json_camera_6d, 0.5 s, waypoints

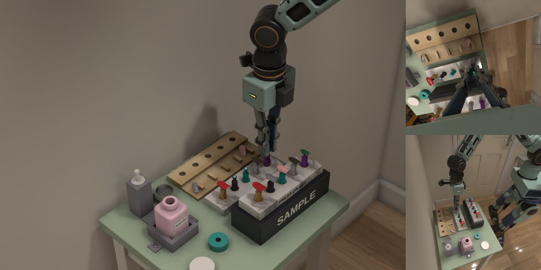R 135 20 1419, 4 77 63, 70 -47 53, 10. Base. Camera 990, -4 -78 -63
{"arm": {"position": [0.135, 0.020, 1.419], "rotation": [-0.710, -0.423, 0.562, 0.703, -0.469, 0.535], "gripper": 0.010}, "base": [0.000, 0.000, 0.000]}

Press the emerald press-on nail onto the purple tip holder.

{"arm": {"position": [0.137, 0.028, 1.424], "rotation": [-0.710, -0.418, 0.566, 0.703, -0.473, 0.532], "gripper": 0.025}, "base": [0.000, 0.000, 0.000]}
